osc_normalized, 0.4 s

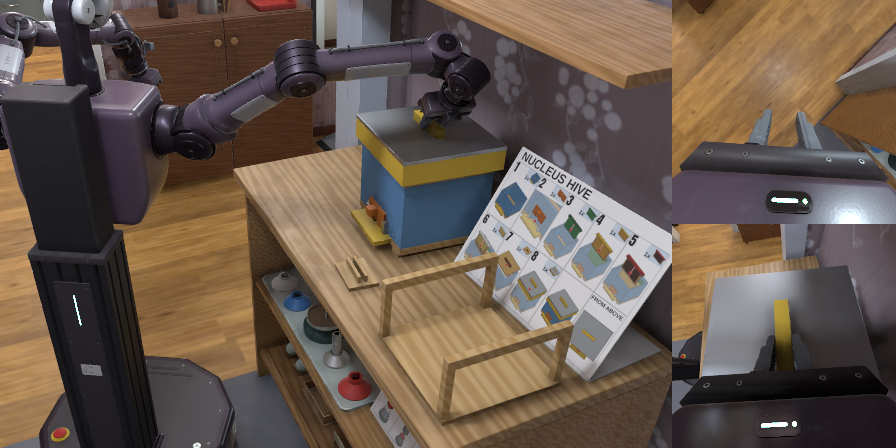R 190 -739 279, 62 28 -73, 42 -91 0, 22. L 687 91 96, 38 -14 -92, -34 -94 0, 34. Base. Camera -1256 -646 900, 85 7 -53, 9 -100 1

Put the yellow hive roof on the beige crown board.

[0.001, 0.004, -0.157, 0.007, -0.010, -0.001, 1.00, 0.000, 0.000, 0.000, 0.000, 0.000, 0.000, 0.39, 0.000, 0.000, 0.000]
